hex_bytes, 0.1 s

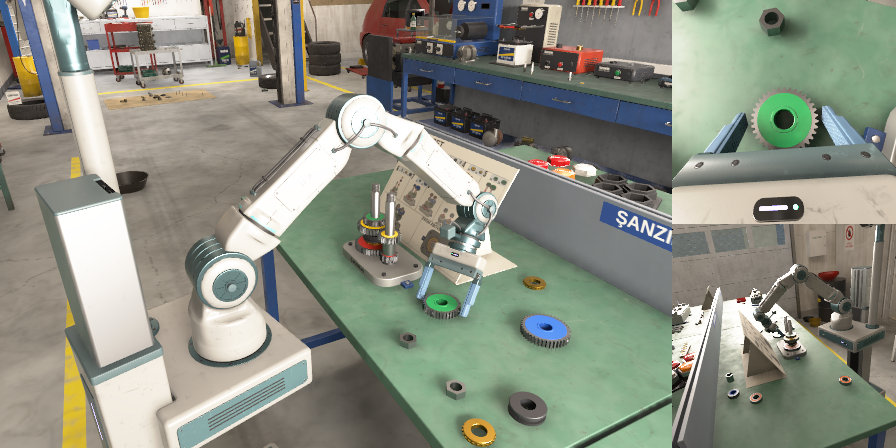R 220 628 910, -37 82 -43, -76 0 65, 97. Base. Camera 644, -1 43 90, 100 2 0

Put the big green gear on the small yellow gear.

8007F97FD80080080061F800800800
